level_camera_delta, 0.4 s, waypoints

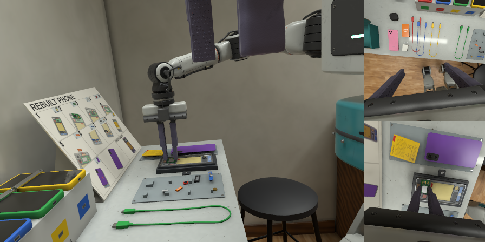R -66 275 790, 0 100 0, 100 0 -7, 20. L 36 -13 227, 0 100 0, -16 0 99, 128. Camera 313, -2 21 98, 99 11 0

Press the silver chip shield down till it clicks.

R500498500500500500480 L500500500500500500500
